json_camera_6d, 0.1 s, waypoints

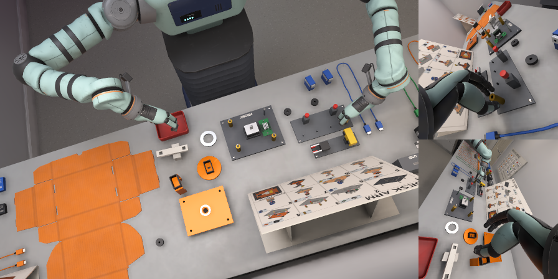R -129 -44 984, 15 33 93, 95 23 -23, 42, tips 13 12 105, 20 67 106, 5 67 106. L 449 -70 1107, 15 33 93, 80 -59 8, 20, tips 12 -22 104, 20 -55 105, 5 -56 105. Base. Camera 1124, -15 -33 -93
{"right": {"position": [-0.129, -0.044, 0.984], "rotation": [0.291, -0.917, 0.273, 0.945, 0.232, -0.231], "gripper": 0.042, "thumb": [0.013, 0.012, 0.105], "index": [0.020, 0.067, 0.106], "middle": [0.005, 0.067, 0.106]}, "left": {"position": [0.449, -0.070, 1.107], "rotation": [-0.574, -0.739, 0.353, 0.805, -0.589, 0.076], "gripper": 0.020, "thumb": [0.012, -0.022, 0.104], "index": [0.020, -0.055, 0.105], "middle": [0.005, -0.056, 0.105]}, "base": [0.000, 0.000, 0.000]}

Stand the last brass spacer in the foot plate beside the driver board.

{"right": {"position": [-0.130, -0.044, 0.984], "rotation": [0.293, -0.917, 0.270, 0.944, 0.233, -0.233], "gripper": 0.042, "thumb": [0.013, 0.012, 0.105], "index": [0.020, 0.067, 0.106], "middle": [0.005, 0.067, 0.106]}, "left": {"position": [0.450, -0.069, 1.112], "rotation": [-0.574, -0.738, 0.354, 0.804, -0.589, 0.076], "gripper": 0.012, "thumb": [0.012, -0.027, 0.104], "index": [0.020, -0.050, 0.105], "middle": [0.005, -0.051, 0.105]}, "base": [0.000, -0.001, 0.001]}
